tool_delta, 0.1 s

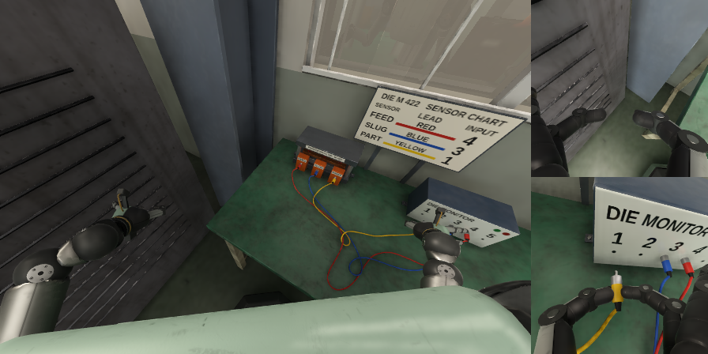R 621 656 289, 56 64 53, 81 -30 -50, 7, tips 0 -16 129, 23 102 129, 0 9 131, -23 101 131. L -408 551 311, -13 66 74, 99 9 10, 31, tips 0 25 129, 23 -102 129, 0 -24 131, -23 -103 129. Base. Camera 719, 0 77 63, 100 0 0

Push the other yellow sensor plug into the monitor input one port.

R503497515495498503493t500519487i500502498m500471475r500500500 L500500500500500500501t500500500i500500500m500500500r500500500 B500500500
